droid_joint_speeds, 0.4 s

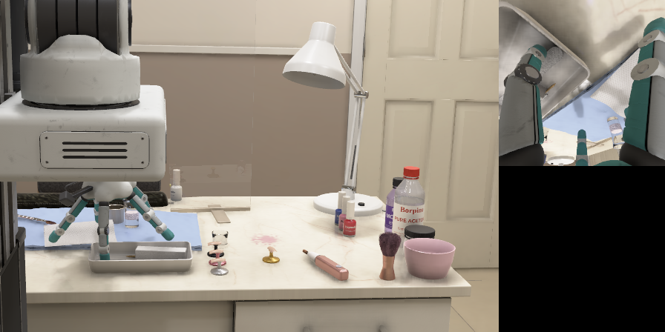R joints -92 51 113 -54 9 66, 73 497 38, 11 19 -98, 18 96 21, 158, tips 0 -90 146, 113 -36 129, 53 73 147, -53 73 147, -113 -36 129. Torso joints 764. Camera 158 -1004 504, 11 97 -21, 99 -11 3

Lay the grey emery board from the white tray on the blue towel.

[0.01, -0.11, 0.06, 0.42, 0.04, -0.43, 0.06, 0.000, 0.023, 0.000, 0.000, 0.000, 0.000, -0.013, -0.018, 0.000, 0.013, -0.018, 0.000, 0.000, 0.000, 0.000, 0.000]
